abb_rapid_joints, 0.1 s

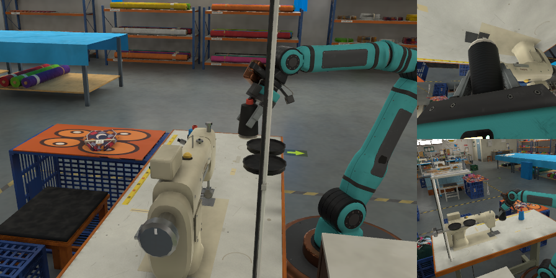R joints 16 -30 120 2 54 -2, 467 -113 265, 56 -14 -82, 25 97 1, 56. Camera 1287 816 640, -55 -76 -33, -81 58 1
MoveAbsJ [16.3,-29.9,120.5,1.8,54.0,-2.5], vmax, fine, tool0;
g_MoveTo 56.2;

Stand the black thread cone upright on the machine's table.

MoveAbsJ [24.2,-31.4,125.4,1.8,51.0,-3.3], vmax, fine, tool0;
g_MoveTo 46.5;
